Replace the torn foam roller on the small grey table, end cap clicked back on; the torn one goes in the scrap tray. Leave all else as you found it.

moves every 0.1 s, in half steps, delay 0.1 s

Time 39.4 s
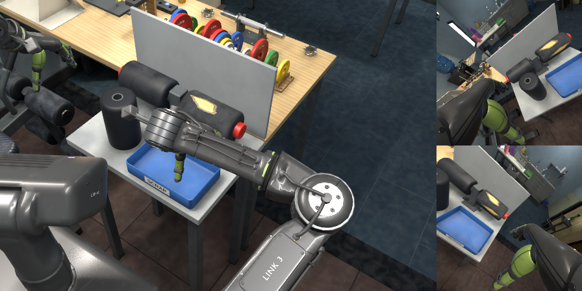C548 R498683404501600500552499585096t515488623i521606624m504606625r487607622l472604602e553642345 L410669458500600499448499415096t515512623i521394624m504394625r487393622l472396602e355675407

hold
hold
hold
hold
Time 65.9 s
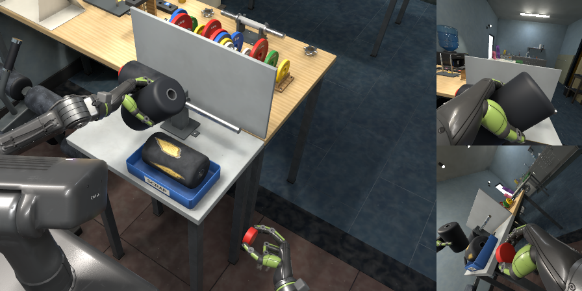C548 R536745391417500556556501583040t516519624i524573625m506573625r490543556l478542551e536736274 L472697463574566513486534407096t514510623i521394624m504399626r487399622l472397603e368702408

L565494468514508534500
L563494467514508534500
L565496468514508534500
L568500468514508534500
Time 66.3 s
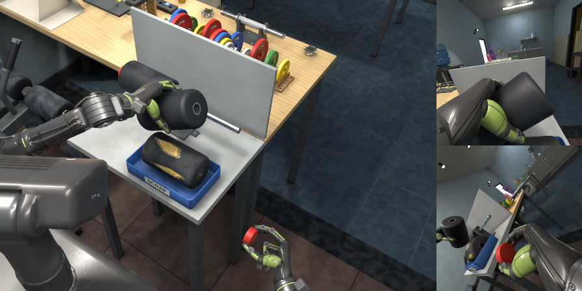C548 R536745391417500556556501583040t516519624i524573625m506573625r490543556l478542551e536736274 L484697458558580516473537411096t515510623i521394624m504399626r487399622l471397603e381702415

L573500465514508534500e598474532
L582502460514508534500e608470527
L590506457514508534500t497464501m501522499l500504502e618472517
L599514457513508530500e622476504
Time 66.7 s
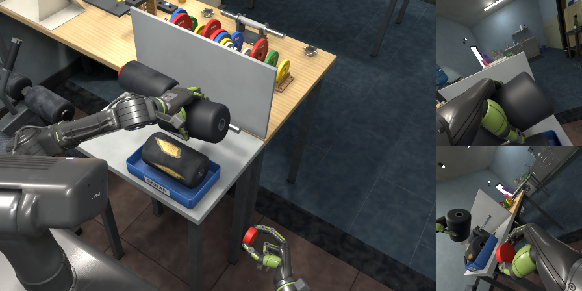C548 R536745391417500556556501583040t516519624i524573625m506573625r490543556l478542551e536736274 L502698450534591523456537418096t515510623i521394624m504399626r487399622l471397603e408696422

L601516457510506524500e619478493
L600522458507504515500l499500500e612484483
L599526459506502508500e600490475
L596530462e593494468
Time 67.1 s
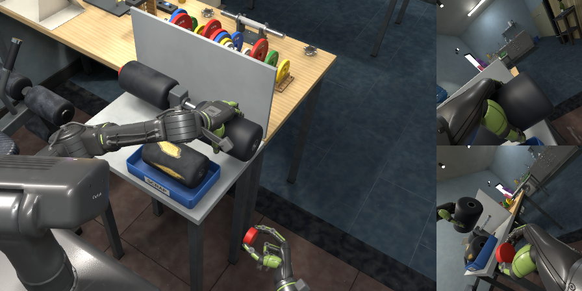C548 R537745391417500556556501583040t516519624i524573625m506573625r490543556l478542551e536736274 L524703441520594528447534422096t515510623i521394624m504399626r487399622l472398604e433693419

L594532467500500500500e586496461
L585538482e572498461
L572540498e558494467
L550540515
